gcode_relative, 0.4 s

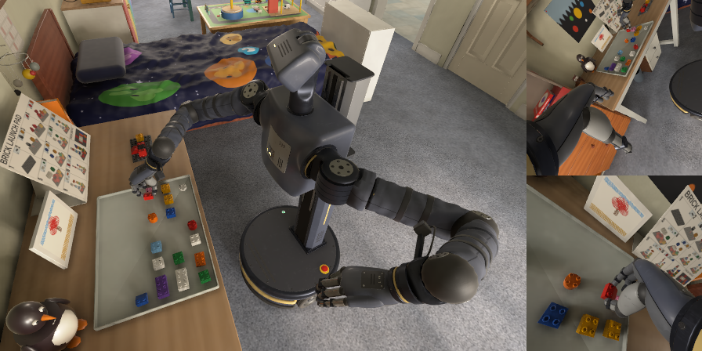R 545 -209 66, 0 0 -100, 96 -26 0, 14, tips 15 25 124, 15 65 125, 7 44 68, -10 40 60, -21 40 55. L 223 470 284, 0 0 -100, -71 70 0, 96, tips 15 12 123, 21 -106 124, 4 -106 125, -13 -107 122, -28 -104 102. Base. Camera 499 571 902, -33 -58 -74, -88 48 2

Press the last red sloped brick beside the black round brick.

T1 G91 G1 X-14.1 Y-61.2 Z15.1 A0.2 B0.2 C-15.5 S0.4
T1 M100 (middle) 0.1 0.1 -2.4
T1 M100 (ring) 0.1 0.5 -1.6
T1 M100 (little) -0.5 0.9 -2.3
